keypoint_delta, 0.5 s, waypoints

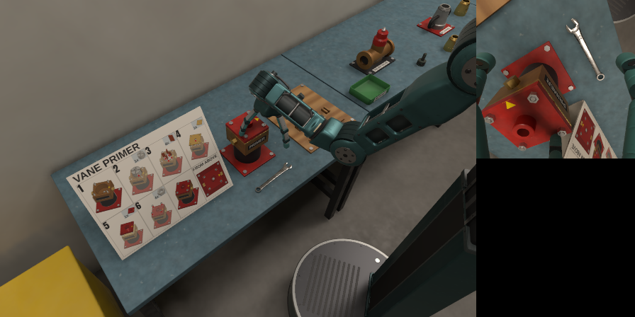R 82 788 743, 0 100 0, -36 0 -93, 148, tips 0 -84 153, 73 42 153, -75 43 152. Base. Camera 950, -2 78 62, 100 2 0

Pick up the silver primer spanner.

R532501496501499499501499500t500499500i500500500m502499500 B500500500
